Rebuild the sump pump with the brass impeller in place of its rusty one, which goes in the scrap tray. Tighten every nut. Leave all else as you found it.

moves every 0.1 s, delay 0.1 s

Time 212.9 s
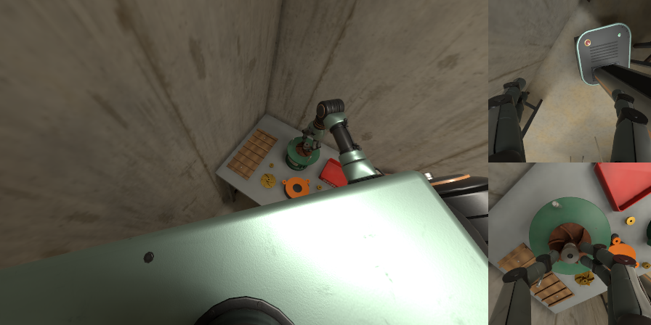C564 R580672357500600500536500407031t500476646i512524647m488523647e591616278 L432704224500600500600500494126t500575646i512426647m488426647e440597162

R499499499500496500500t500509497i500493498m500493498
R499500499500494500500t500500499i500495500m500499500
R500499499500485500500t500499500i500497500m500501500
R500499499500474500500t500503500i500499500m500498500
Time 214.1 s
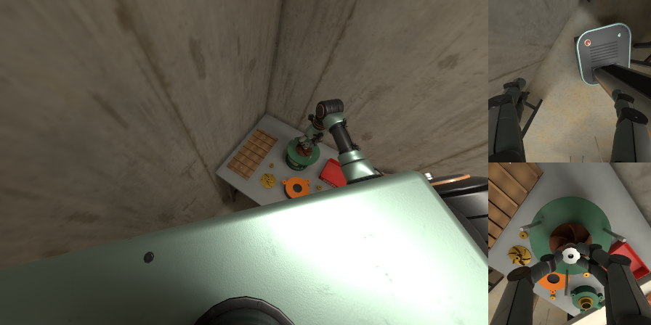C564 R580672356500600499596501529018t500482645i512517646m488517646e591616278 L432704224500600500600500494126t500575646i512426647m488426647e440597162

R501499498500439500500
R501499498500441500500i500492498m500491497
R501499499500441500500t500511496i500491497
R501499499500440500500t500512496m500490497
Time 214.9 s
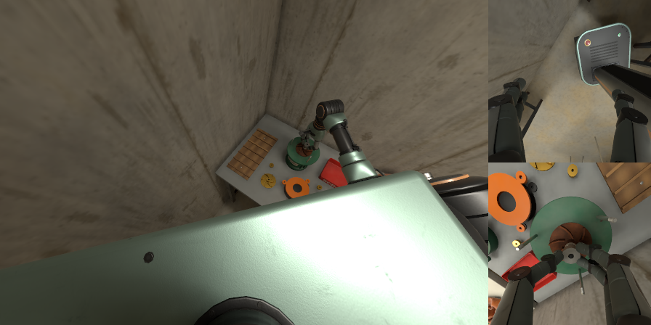C564 R581672356501600500450500587017t500483645i512517646m488517646e592616277 L432704224500600500600500494126t500575646i512426647m488426647e440597162

R500499500500440500500t500515494i500488496m500487495
R500499500500440500500
R500499500500439500500
R500499500500440500500
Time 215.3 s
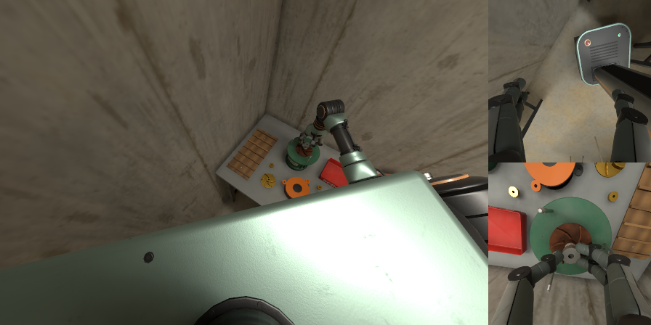C564 R581672356500600501405500531016t500483645i512517646m488517646e592616277 L432704224500600500600500494126t500575646i512426647m488426647e440597162

R500499500500439500500
R499498500500440500500
R499498500500439500500
R499498500500440500500
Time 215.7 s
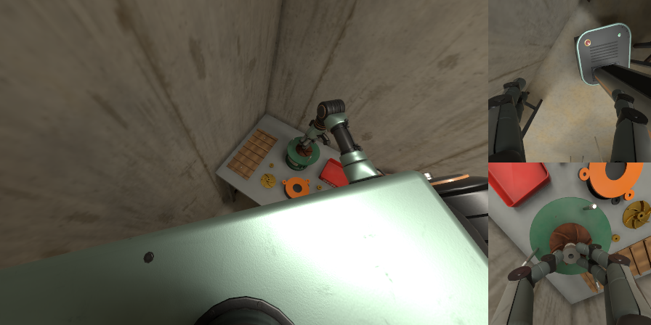C564 R581672357500600501414500449016t500483645i512517646m488517646e592616277 L432704224500600500600500494126t500575646i512426647m488426647e440597162

R499498500500441500500
R499497500500444500500
R499497499500453500500
R499497499500466500500
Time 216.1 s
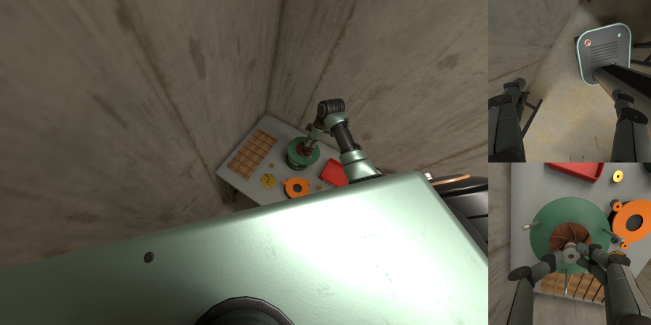C564 R581671357499600500484500401016t500483645i512517646m488517646e592615278 L432704224500600500600500494126t500575646i512426647m488426647e440597162

R499498499500484500500
hold
hold
R500499499
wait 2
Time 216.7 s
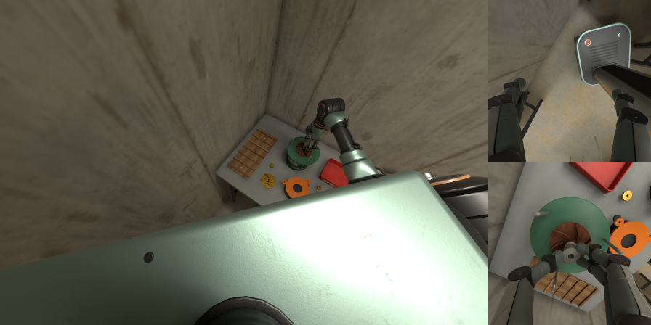C564 R581671357499600500498500400016t500483645i512517646m488517646e592615278 L432704224500600500600500494126t500575646i512426647m488426647e440597162

R500500499
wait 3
R499498499t500518492i500486495m500486495
R499496499t500523488i500482492m500481492
R499490498t500524488i500481492m500480492
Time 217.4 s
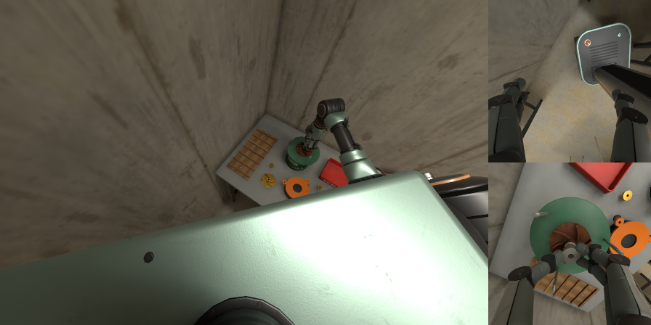C564 R580671357499600500498500400016t500483645i512516646m488516646e592615278 L432704224500600500600500494126t500575646i512426647m488426647e440597162

R499484496500501500500t500525488i500480492
R495483487500504500500
R491485475500508500500
R485486461500512500500i500480491m500479491
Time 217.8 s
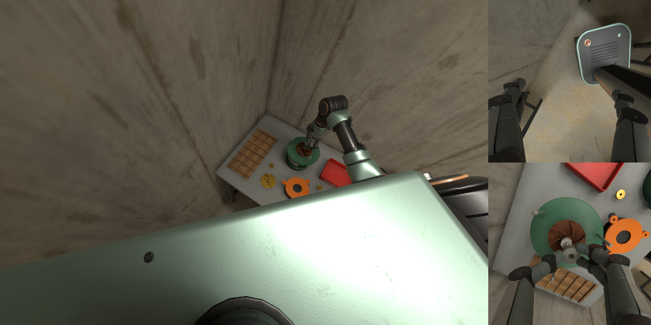C564 R579666353499600500494500400015t500484644i512516646m488517646e594615277 L432704224500600500600500494126t500575646i512426647m488426647e440597162

R481488452500515500500
R478496445500517500500
R477505442500518500500
R476519444500519500500
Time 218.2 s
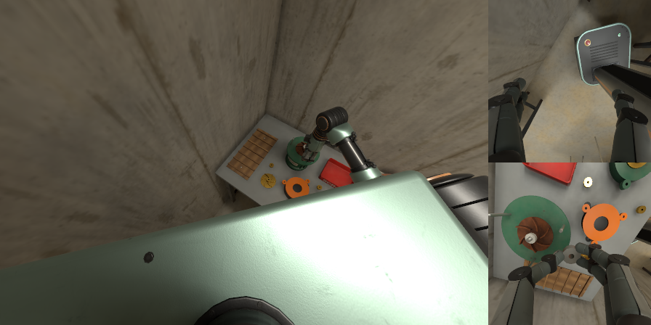C564 R570664331500600501470501405015t500484644i512516646m488517646e600616258 L432704224500600500600500494126t500575646i512426647m488426647e440597162

R476530448499519500500
R477538452499519501500
R478542456499519500500
R479545458500519500500
